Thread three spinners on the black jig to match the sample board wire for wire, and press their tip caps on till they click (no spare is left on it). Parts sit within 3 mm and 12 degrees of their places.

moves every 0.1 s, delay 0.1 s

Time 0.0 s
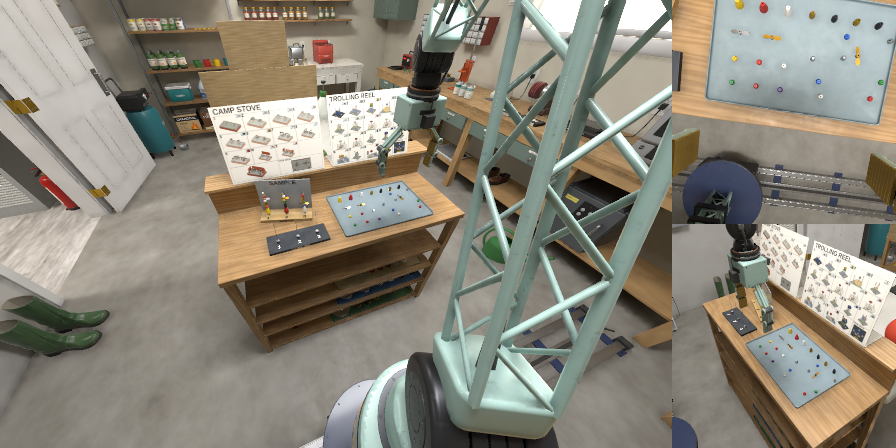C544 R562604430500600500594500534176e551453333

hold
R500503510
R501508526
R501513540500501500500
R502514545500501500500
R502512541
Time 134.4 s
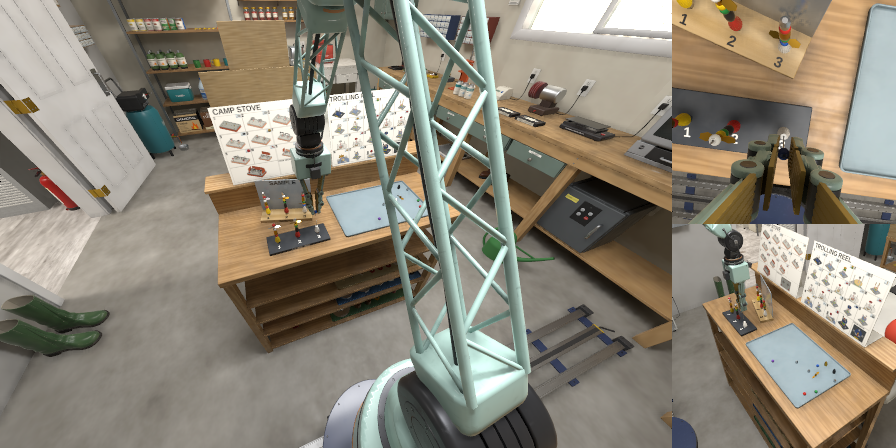C544 R479641422500600500594500534012e508468351

R500508500
R500520500
R500531501
R500535500
R500530500
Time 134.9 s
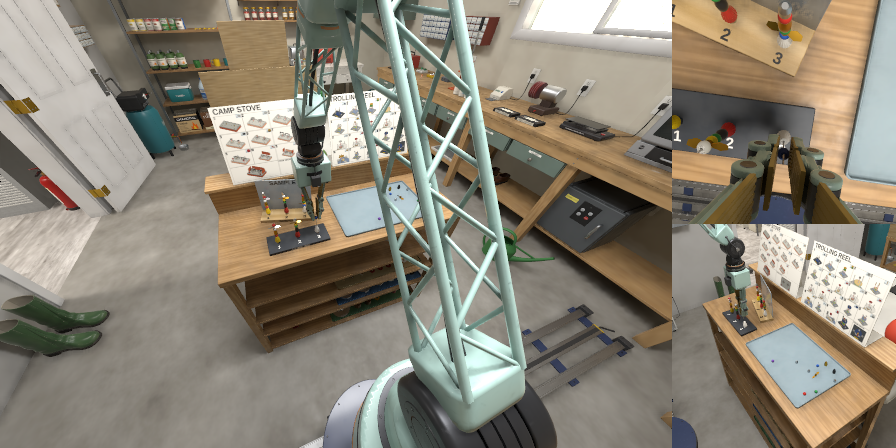C544 R479651422500600499594500534012e506472356

R500523500
R500513500501500501515
R500506500
hold
hold
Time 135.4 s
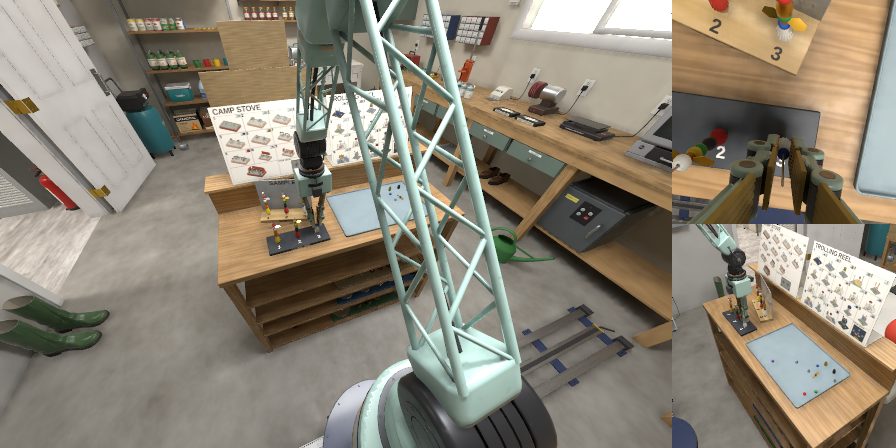C544 R479660423500600500594500534019e503477362

hold
hold
hold
hold
R500483500500500500494
R500466500
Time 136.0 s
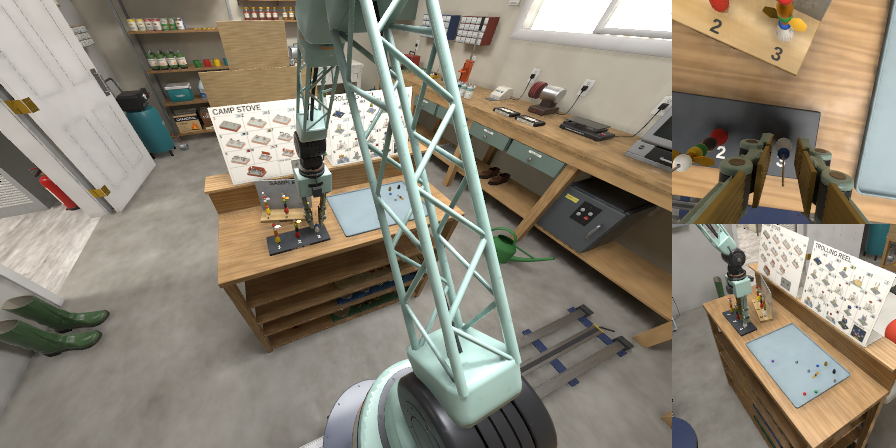C544 R479660422500600500594500534028e504477361

R501455499
R501457500
R503461502499499499500
R508469505499498499500
R519482513
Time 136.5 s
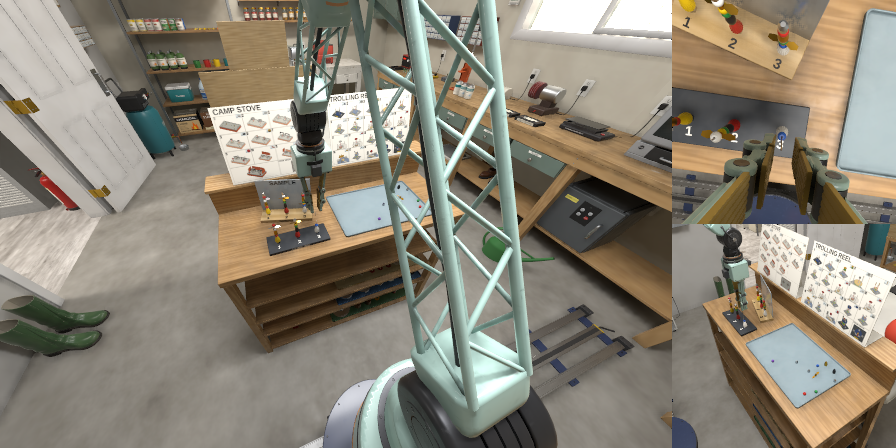C544 R480637423500600501594500535022e509466349

R530493519499498500500
R538501525499497500500
R543506527500496500500
R545510528500496499500
R545511527500497499500
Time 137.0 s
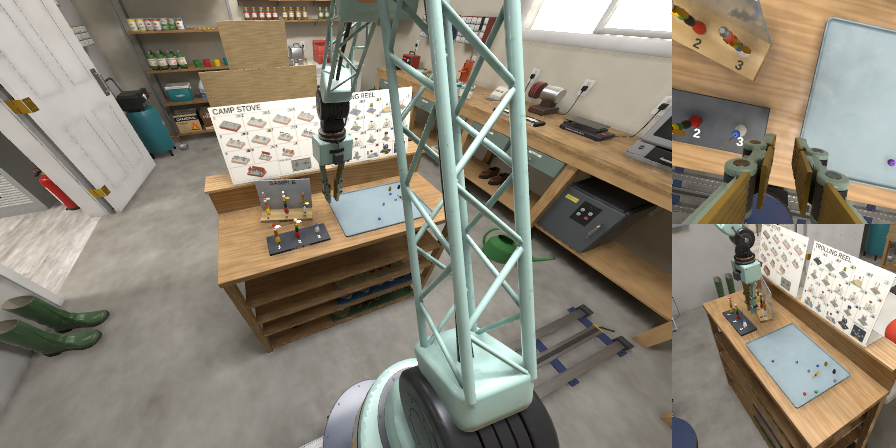C544 R496635433499600500592501539022e519467353

R544512528501497499500
R545512528501496499500
R544513528501496498500
R544513527502497498500
R545512527502497499500
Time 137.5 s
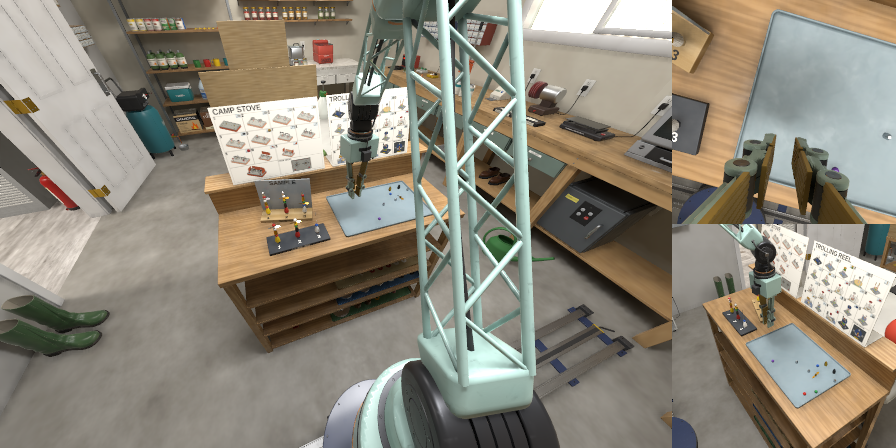C544 R523642449499600498589502546022e531474365

R545512527502496499500
R545513529501496498500
R544513528501497498500
R544513528502497498500
R544512527502496499500
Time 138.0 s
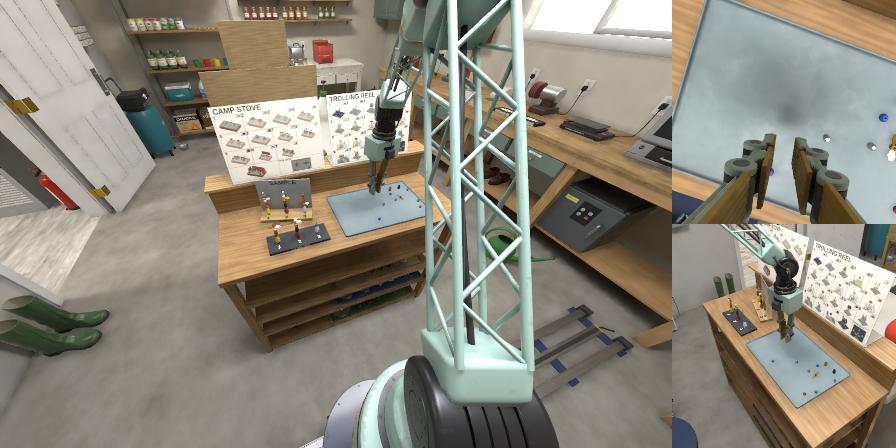C544 R547648464499600498586502552022e545484376

R544512528502496499500
R545513528502497498500
R544514528502497498500
R543515527502497499500
R539518524502497499500
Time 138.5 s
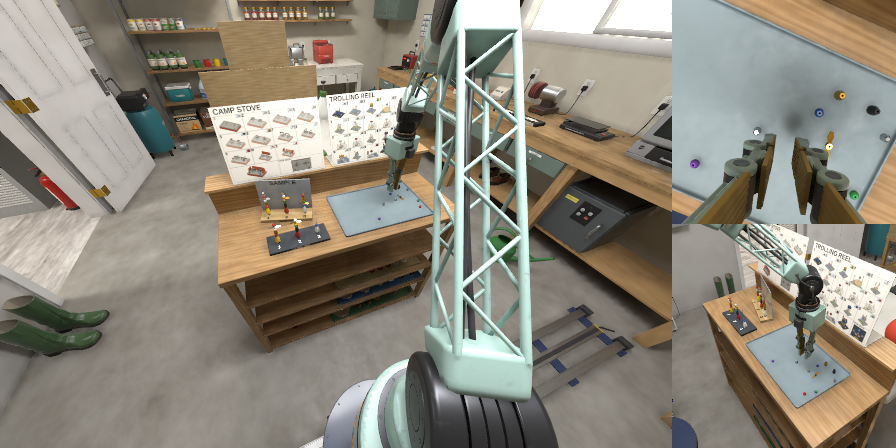C544 R572655479499600498582502558022e559497387

R532521520502497499500
R520524513502498498500
R510525507502498498500
R503521503
R501515501
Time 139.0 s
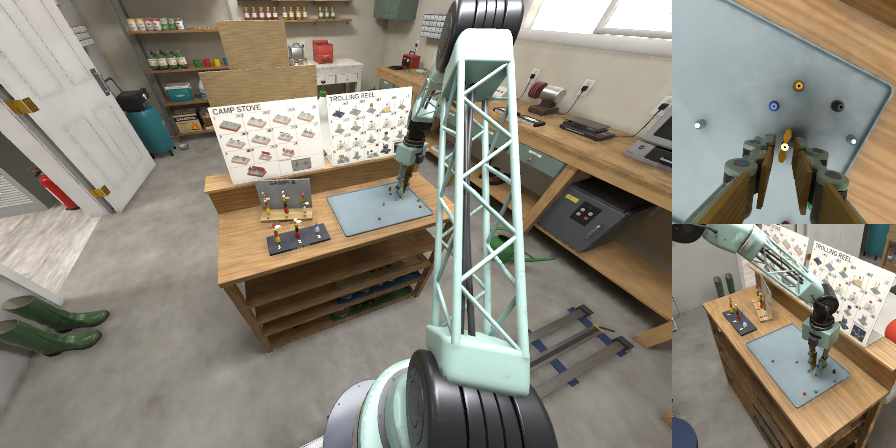C544 R584667487499600499579501561022e568510395

R499508500
hold
hold
hold
R500506500
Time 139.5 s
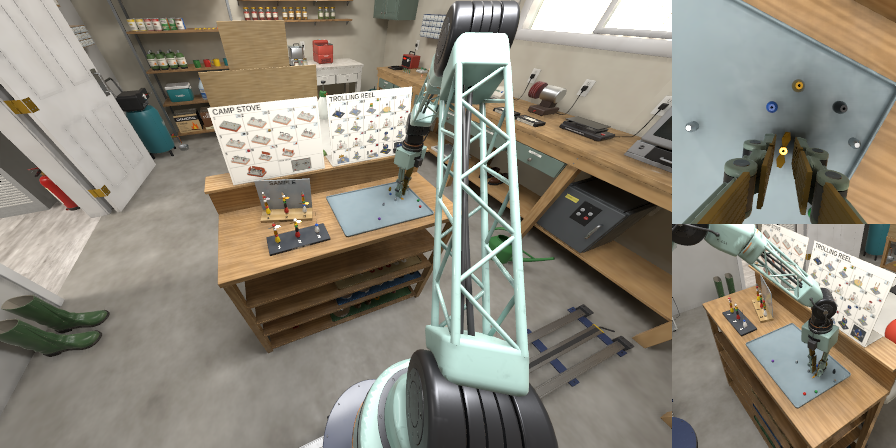C544 R584670487500600500579500561022e568511396

R500511500500500500485
R500509500
hold
hold
R500501500
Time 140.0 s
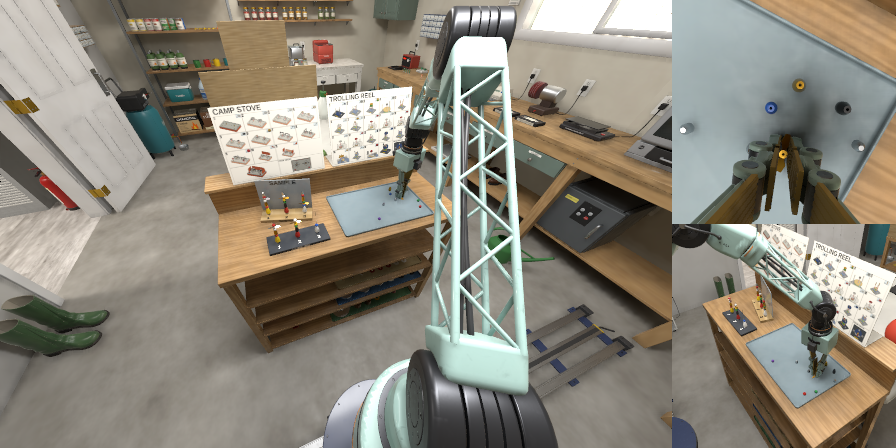C544 R584673487500600500579500561009e568513397

hold
hold
hold
R500486500
R499472499500501500500
R493466495500506500500
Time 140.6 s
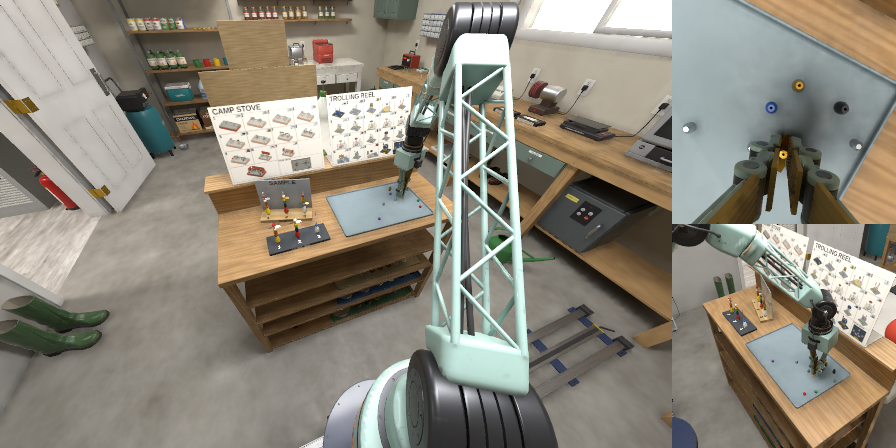C544 R584669487500600500579500561008e568512396

R486471491499511500500
R475476485499515500500
R466480479500517500500
R461485476499518500500
R461488475499518500500
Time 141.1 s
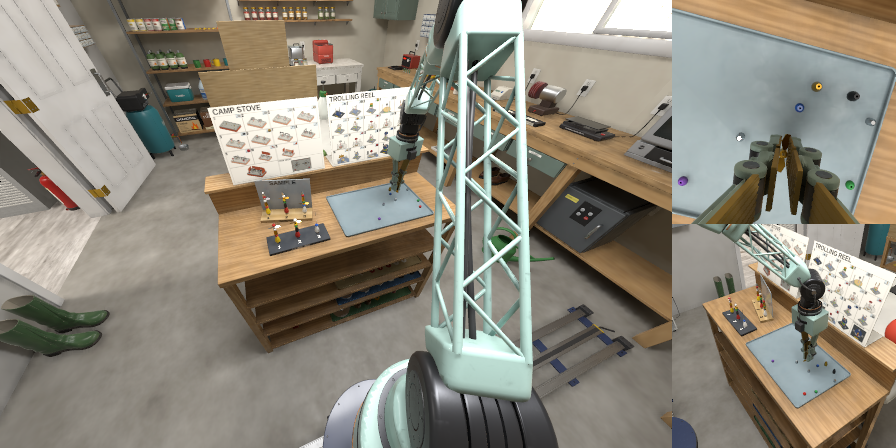C544 R572655479500600501592499540008e561498388

R461489475499518501500
R461489475498518501500
R461489475498518501500
R460490476498518501500
R460489475498518501500
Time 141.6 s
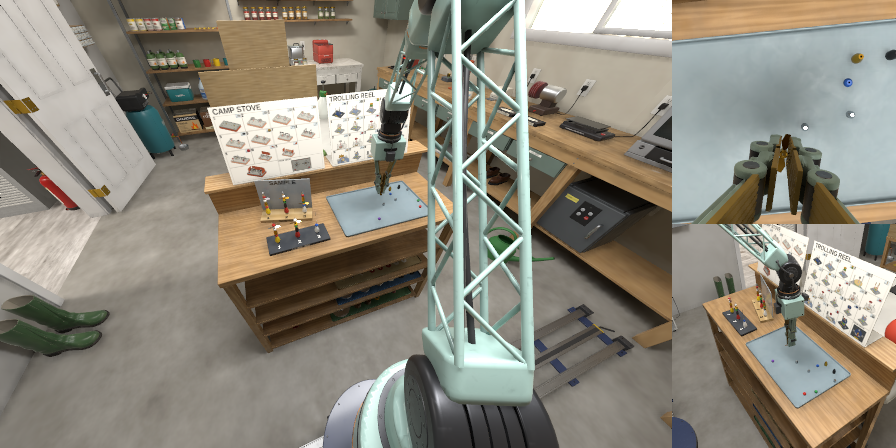C544 R550649465501600501600499505008e548486378

R461489476499518501500
R461489475499518501500
R460489475498518502500
R461490475498518502500
R461489475499518501500
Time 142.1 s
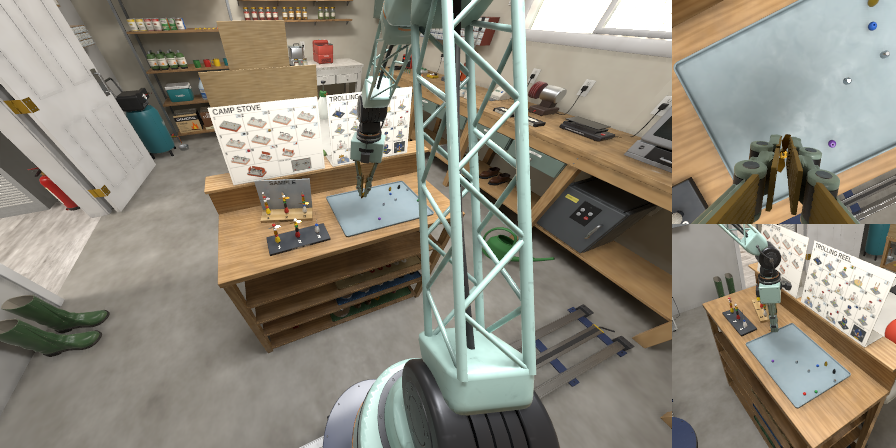C544 R528643452501600501596500470008e536476368

R460489475499518501500
R460490475498518501500
R461490475498518502500
R461489475499518502500
R461490475499518501500
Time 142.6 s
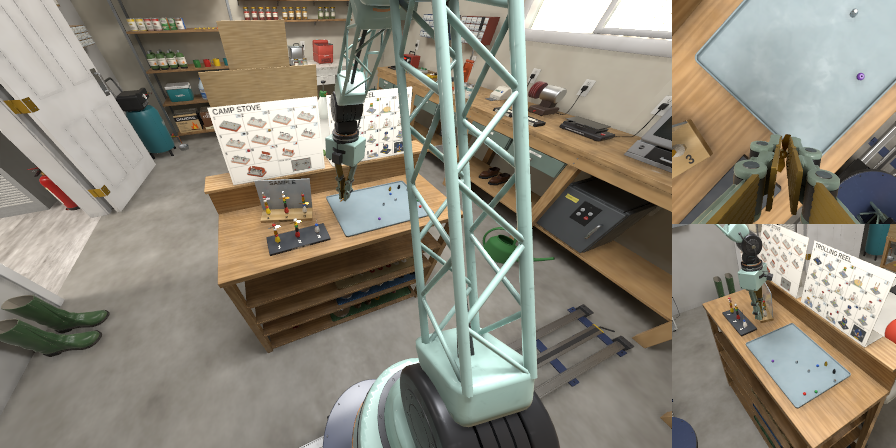C544 R507637438501600501579500439008e524469357

R460492475498518501500
R460494476498518501500
R463497477499517502500
R468503481499514502500
R476508486499511502500
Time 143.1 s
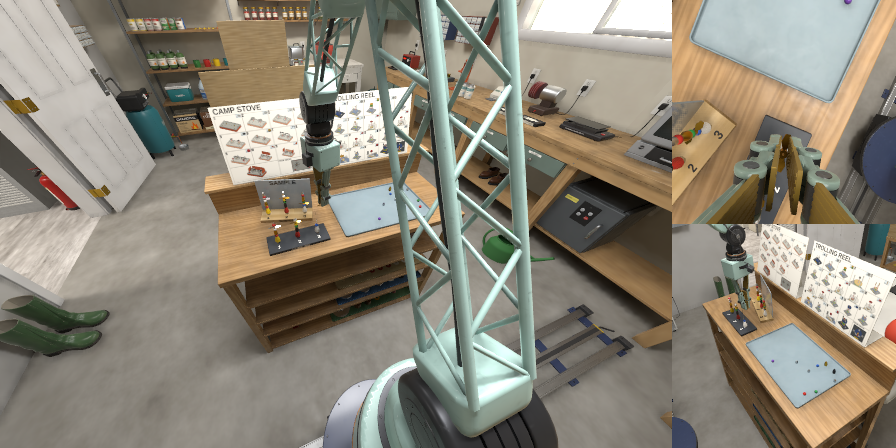C544 R486634425501600501555500416008e513464348

R486512492499507501500
R494512496499504501500
hold
R500503500
hold
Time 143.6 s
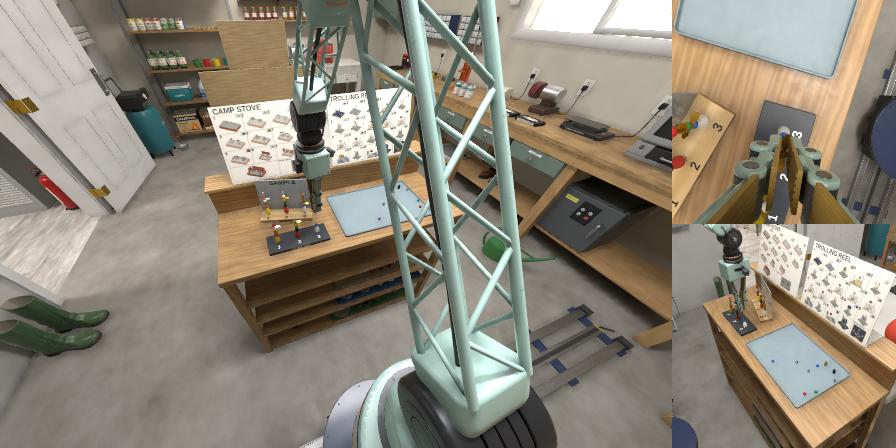C544 R480639422501600500546500411008e509466348

hold
hold
R500501500
R500503500
R500505500
R500505500
